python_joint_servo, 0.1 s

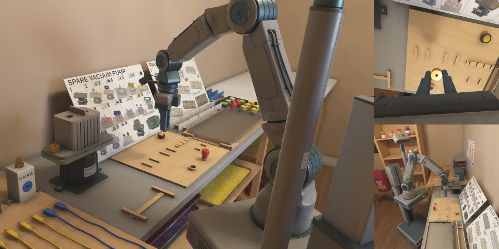R joints -24 22 -8 104 3 54 -35, 521 144 137, 0 0 -100, 76 -65 0, 24. Torso joints 449. Base. Camera -482 594 563, 82 -44 -35, -44 -89 9
arm.servo_j([-0.415, 0.388, -0.140, 1.819, 0.060, 0.937, -0.617])
arm.gripper.move(0.024)
torso.move(0.449)
base.move(0.000, 0.000, 0.000)

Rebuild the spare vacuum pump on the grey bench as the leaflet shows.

arm.servo_j([-0.438, 0.411, -0.049, 1.730, 0.029, 0.997, -0.795])
arm.gripper.move(0.000)
